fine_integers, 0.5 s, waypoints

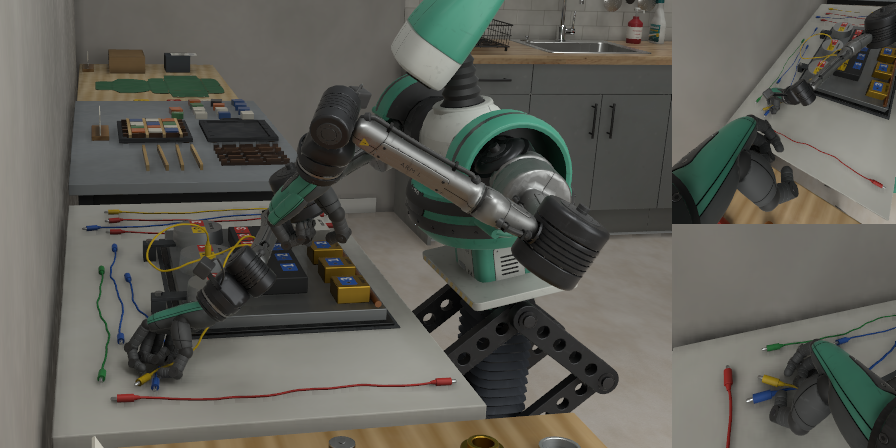R 613 192 1, 35 41 -84, 76 -65 0, 11, tips 18 28 106, 18 66 108, 6 43 74, -10 41 66, -21 39 59. L 397 369 258, -42 -13 -90, -73 64 25, 11, tips 17 -28 107, 18 -66 108, 6 -43 74, -10 -40 66, -21 -39 59. Base. Camera 705 1623 680, -24 -93 -29, -97 24 4
61311,19208,142,-25560,-11687,-7431,1136,1755,2806,10647,1754,6564,10802,613,4321,7399,-997,4066,6605,-2119,3931,5924,39698,36855,25830,11727,-24249,-961,1136,1744,-2813,10674,1755,-6568,10764,616,-4332,7377,-958,-4019,6608,-2144,-3881,5918,0,0,0

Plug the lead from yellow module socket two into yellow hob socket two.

62054,20063,-199,-25560,-11682,-7449,1058,1750,2908,10646,1749,6538,10800,611,4337,7361,-1003,4088,6608,-2137,3931,5950,39691,36865,25829,11727,-24250,-960,1168,1742,-2818,10673,1722,-6558,10768,615,-4340,7397,-963,-4059,6604,-2125,-3882,5923,0,-3,-2
